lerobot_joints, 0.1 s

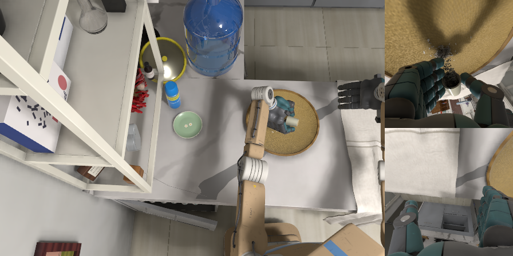R joints 58 32 77 20 -113 -80, 709 -375 218, 36 -15 -92, 12 99 -12, 156, tips 0 -96 181, 43 93 184, 14 93 184, -14 93 184, -43 93 184. L joints 75 3 25 47 -94 158, 671 -58 89, -15 -54 -83, 78 -58 24, 38, tips 0 42 180, 43 -22 184, 14 -22 184, -14 -22 184, -43 -22 184. Torso joints 538. Camera 141 354 1463, 36 3 -93, -6 -100 -5
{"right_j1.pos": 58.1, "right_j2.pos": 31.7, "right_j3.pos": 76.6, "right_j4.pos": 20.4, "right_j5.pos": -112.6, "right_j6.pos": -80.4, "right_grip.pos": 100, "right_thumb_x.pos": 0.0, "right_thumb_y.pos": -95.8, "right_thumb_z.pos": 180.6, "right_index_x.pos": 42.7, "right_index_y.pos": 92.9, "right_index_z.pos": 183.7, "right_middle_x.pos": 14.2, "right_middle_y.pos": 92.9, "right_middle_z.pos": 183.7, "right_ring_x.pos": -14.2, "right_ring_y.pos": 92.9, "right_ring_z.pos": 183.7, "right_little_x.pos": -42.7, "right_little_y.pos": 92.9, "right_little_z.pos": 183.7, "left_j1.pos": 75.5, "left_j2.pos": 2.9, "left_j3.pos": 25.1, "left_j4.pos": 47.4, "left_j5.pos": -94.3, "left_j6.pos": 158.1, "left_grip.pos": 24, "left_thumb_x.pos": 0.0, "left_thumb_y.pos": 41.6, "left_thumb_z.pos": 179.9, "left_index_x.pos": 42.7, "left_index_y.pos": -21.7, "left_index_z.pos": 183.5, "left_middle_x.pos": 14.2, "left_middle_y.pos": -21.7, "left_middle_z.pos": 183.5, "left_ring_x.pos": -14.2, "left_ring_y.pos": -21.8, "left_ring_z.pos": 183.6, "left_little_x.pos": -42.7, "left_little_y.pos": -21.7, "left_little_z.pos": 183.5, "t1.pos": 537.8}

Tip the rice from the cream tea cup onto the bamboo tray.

{"right_j1.pos": 58.1, "right_j2.pos": 31.7, "right_j3.pos": 76.5, "right_j4.pos": 20.4, "right_j5.pos": -112.6, "right_j6.pos": -80.4, "right_grip.pos": 100, "right_thumb_x.pos": 0.0, "right_thumb_y.pos": -95.8, "right_thumb_z.pos": 180.6, "right_index_x.pos": 42.7, "right_index_y.pos": 92.8, "right_index_z.pos": 183.7, "right_middle_x.pos": 14.2, "right_middle_y.pos": 92.8, "right_middle_z.pos": 183.7, "right_ring_x.pos": -14.2, "right_ring_y.pos": 92.8, "right_ring_z.pos": 183.7, "right_little_x.pos": -42.7, "right_little_y.pos": 92.8, "right_little_z.pos": 183.7, "left_j1.pos": 72.4, "left_j2.pos": 4.3, "left_j3.pos": 27.3, "left_j4.pos": 53.3, "left_j5.pos": -93.4, "left_j6.pos": 160.5, "left_grip.pos": 14, "left_thumb_x.pos": 0.0, "left_thumb_y.pos": 30.6, "left_thumb_z.pos": 177.7, "left_index_x.pos": 42.7, "left_index_y.pos": -17.3, "left_index_z.pos": 182.2, "left_middle_x.pos": 14.2, "left_middle_y.pos": -17.2, "left_middle_z.pos": 182.2, "left_ring_x.pos": -14.2, "left_ring_y.pos": -17.3, "left_ring_z.pos": 181.9, "left_little_x.pos": -42.7, "left_little_y.pos": -17.2, "left_little_z.pos": 182.2, "t1.pos": 537.8}
